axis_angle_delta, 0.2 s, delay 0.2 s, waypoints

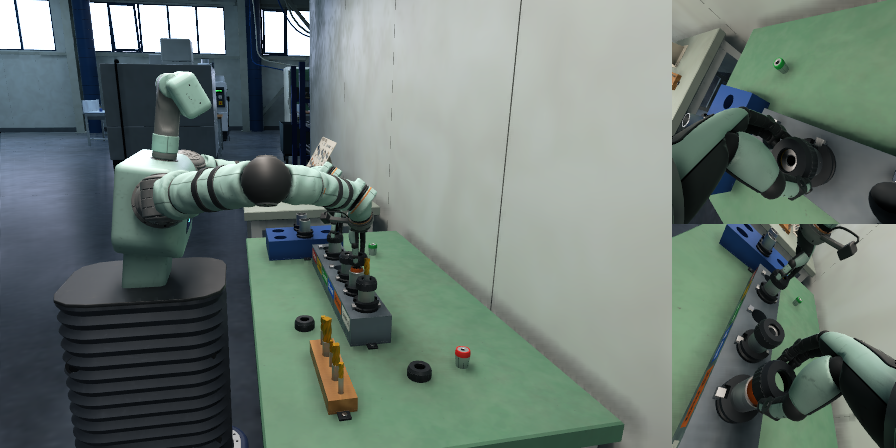R 529 -176 171, 0 0 -100, 39 92 0, 43, tips 13 13 105, 20 68 105, 5 69 105. L 528 111 143, -11 -24 -97, -40 -88 26, 45, tips 12 -9 105, 20 -67 105, 5 -66 106. Camera 239 -1313 576, 19 95 -26, 98 -20 1

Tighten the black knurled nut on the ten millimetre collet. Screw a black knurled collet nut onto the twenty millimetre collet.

right position: -0.1 -0.2 -1.8; rotation: 0.17 0.31 -0.94 0.7; gripper: 2.7; thumb: 0.1 1.9 -0.4; index: -0.1 -1.0 -0.1; middle: 0.0 -1.0 -0.2
left position: 0.0 -0.1 -0.1; rotation: 0.01 0.01 1.00 13.5; gripper: 4.8; thumb: 0.0 0.1 0.0; index: 0.0 -0.2 0.0; middle: 0.0 -0.1 0.0
